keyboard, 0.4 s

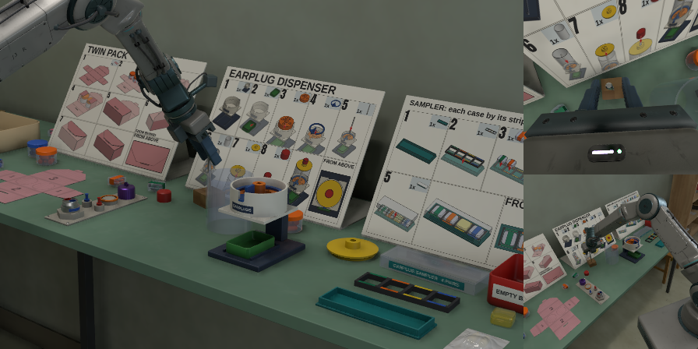R -98 514 1808, 44 84 31, 58 0 -81, 36. Camera 623, 1 29 96, 100 -3 0

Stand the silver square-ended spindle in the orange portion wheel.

> x36
